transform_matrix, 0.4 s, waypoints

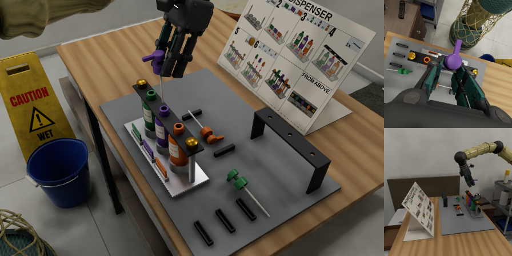R 730 -92 260, -40 -9 -91, -22 98 0, 29. Camera 592 -684 653, 22 69 -69, 95 -30 0
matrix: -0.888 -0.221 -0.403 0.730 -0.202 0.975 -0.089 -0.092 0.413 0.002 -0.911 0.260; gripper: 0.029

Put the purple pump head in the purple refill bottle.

matrix: -0.889 -0.222 -0.399 0.731 -0.205 0.975 -0.086 -0.094 0.409 0.005 -0.913 0.221; gripper: 0.000
